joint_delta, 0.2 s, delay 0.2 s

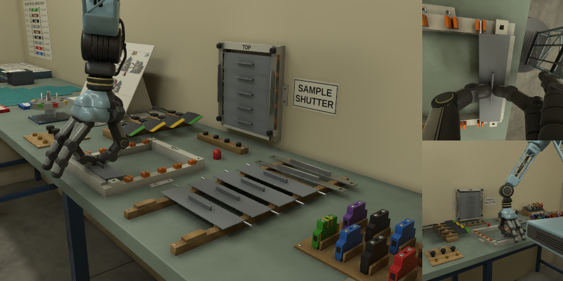R joints 20 38 50 137 -49 36 -121, 423 163 886, -14 -2 -99, -97 -18 14, 0, tips 0 -14 157, 30 102 173, 0 9 160, -30 103 172. Torso joints 522. Camera 214 -790 1225, 46 84 -29, 88 -48 0

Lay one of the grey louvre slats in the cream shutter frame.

R497503497499495499500502t500499500i500500500m500501500r500500500
